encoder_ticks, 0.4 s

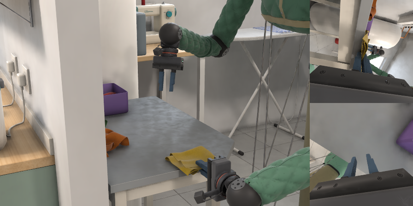R joints 6 34 -33 126 35 -92 -8, 536 -140 108, 16 22 -96, 82 -57 0, 30. L joints 0 45 -26 80 143 -70 -26, 583 346 6, 17 -99 -2, 1 -2 100, 4. Torso joints 891. Base. Camera 1019 1442 560, -25 -92 -30, -96 27 -2
2120,2436,1668,3477,2451,1005,1959,30,2054,2563,1748,2961,3678,1252,1748,4,891,0,0,2048

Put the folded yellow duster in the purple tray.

2120,2436,1668,3477,2450,1005,1959,30,2054,2570,1745,2971,3669,1265,1756,2,891,0,0,2048
